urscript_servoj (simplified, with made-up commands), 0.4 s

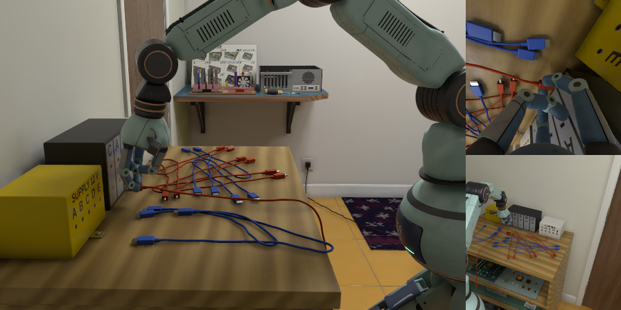R joints -11 36 75 -10 48 25, 614 96 866, 20 -6 -98, 97 -15 21, 19, tips 0 28 100, 11 0 142, -12 5 144. Torso joints 185. Base. Camera 405 944 1160, 2 -96 -26, -100 -2 -1
servoj([-0.1885, 0.6265, 1.3113, -0.1722, 0.8360, 0.4408])
rq_move(222)
set_thumb([0.000, 0.028, 0.100])
set_index([0.011, 0.000, 0.142])
set_middle([-0.012, 0.005, 0.144])
set_torso([0.185])
set_base([0.000, 0.000, 0.0000])

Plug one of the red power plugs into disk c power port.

servoj([-0.1837, 0.6775, 1.2110, -0.1632, 0.8829, 0.4233])
rq_move(229)
set_thumb([0.000, 0.028, 0.101])
set_index([-0.010, 0.003, 0.131])
set_middle([0.008, 0.000, 0.133])
